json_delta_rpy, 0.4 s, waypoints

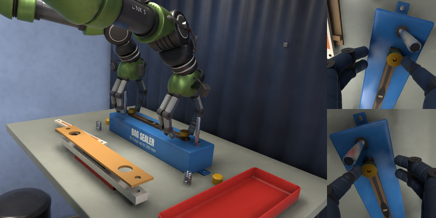R 549 -115 89, -6 1 -100, -99 15 6, 48, tips 0 -37 147, 12 28 147, -12 28 147. L 550 103 91, -6 -1 -100, 99 12 -6, 49, tips 0 38 147, 12 -27 146, -12 -28 147. Base. Camera 84 -553 313, 66 71 -26, 74 -66 7

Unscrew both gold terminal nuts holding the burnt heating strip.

{"right": {"position": {"x": 16.9, "y": -13.9, "z": -0.7}, "rotation": {"roll": 0.0, "pitch": 0.4, "yaw": 0.4}, "grip": 0.29, "thumb": {"thumb_x": 0.0, "thumb_y": 11.0, "thumb_z": -2.0}, "index": {"index_x": 0.0, "index_y": 0.4, "index_z": 0.1}, "middle": {"middle_x": 0.0, "middle_y": 0.3, "middle_z": 0.1}}, "left": {"position": {"x": 20.9, "y": -6.2, "z": -2.7}, "rotation": {"roll": 0.1, "pitch": 0.6, "yaw": 0.6}, "grip": 0.29, "thumb": {"thumb_x": 0.0, "thumb_y": -11.4, "thumb_z": -1.9}, "index": {"index_x": 0.0, "index_y": 0.0, "index_z": 0.1}, "middle": {"middle_x": 0.0, "middle_y": 0.2, "middle_z": 0.1}}, "base": {"forward": -0.6, "left": 1.0, "turn_left": 0.1}}
